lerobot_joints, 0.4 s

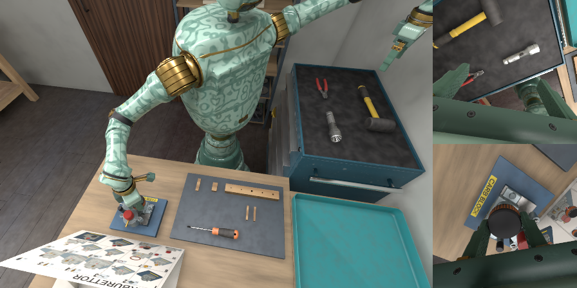R joints -40 31 55 121 100 -130 -58, 139 -546 123, 0 -1 -100, 100 -10 0, 48. L joints 138 54 -114 87 160 -130 77, 458 361 476, 0 0 -100, 0 -100 0, 110. Torso joints 395. Base. Camera 554 -514 867, -45 39 -80, 66 75 0
{"right_j1.pos": -39.5, "right_j2.pos": 30.6, "right_j3.pos": 55.4, "right_j4.pos": 120.9, "right_j5.pos": 100.1, "right_j6.pos": -130.3, "right_j7.pos": -58.2, "right_grip.pos": 44, "left_j1.pos": 138.0, "left_j2.pos": 54.3, "left_j3.pos": -114.1, "left_j4.pos": 87.4, "left_j5.pos": 160.4, "left_j6.pos": -129.6, "left_j7.pos": 77.4, "left_grip.pos": 100, "t1.pos": 395.2, "forward.pos": 0.0, "left.pos": 0.0, "turn_left.pos": 0.0}

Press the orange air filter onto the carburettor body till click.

{"right_j1.pos": -39.5, "right_j2.pos": 30.7, "right_j3.pos": 55.2, "right_j4.pos": 120.9, "right_j5.pos": 100.0, "right_j6.pos": -130.3, "right_j7.pos": -58.2, "right_grip.pos": 55, "left_j1.pos": 137.9, "left_j2.pos": 54.3, "left_j3.pos": -114.1, "left_j4.pos": 87.4, "left_j5.pos": 160.4, "left_j6.pos": -129.6, "left_j7.pos": 77.4, "left_grip.pos": 100, "t1.pos": 395.2, "forward.pos": 0.1, "left.pos": 0.1, "turn_left.pos": 0.0}
